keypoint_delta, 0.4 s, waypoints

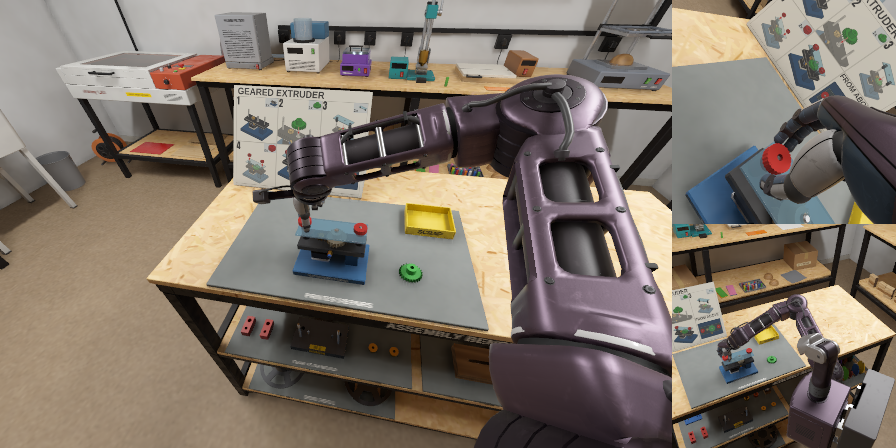R -64 362 417, 0 100 -1, -19 1 98, 32, tips 13 17 104, 19 62 105, 6 61 105, -8 34 54, -18 32 49. Base. Head -24 42. Camera 492, 0 67 74, 100 0 0

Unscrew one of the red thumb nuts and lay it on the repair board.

R500500499460501518542500487t500501500i500500500m499500500r500500502l500500501 B500500500 E501500
